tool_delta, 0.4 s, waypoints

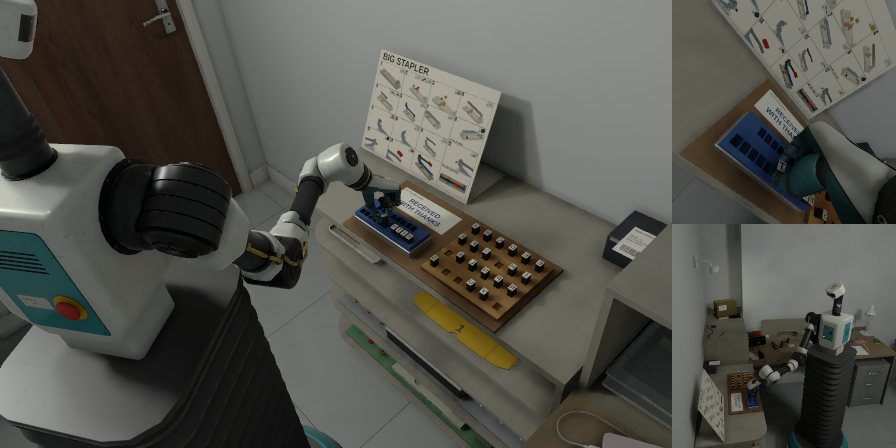R -18 896 999, 6 97 -22, 75 10 65, 4, tips 15 33 125, 15 61 126, 7 44 70, -10 41 62, -22 39 56. Base. Camera 965, -10 67 74, 99 15 0

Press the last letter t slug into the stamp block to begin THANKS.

R491496507489523501497t501504499i501495499m500500499r500500500l500500500 B501500500
